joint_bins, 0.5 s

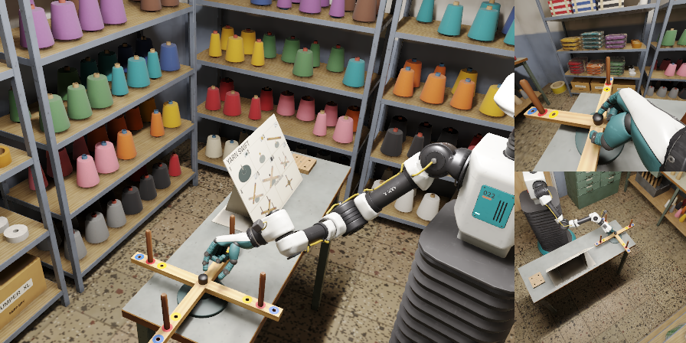R joints 21 35 86 -4 -61 96, 580 -548 109, 67 3 -74, 16 -98 10, 22, tips 14 21 124, 15 72 126, 7 44 74, -10 40 66, -21 39 60. Torso joints 354. Base. Camera 1296 124 1044, -68 -51 -52, -63 77 6

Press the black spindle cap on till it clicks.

128 121 113 120 142 130 57 128 128 128 128 128 128 128 128 128 128 128 128 128 128 128 128 128 128 128
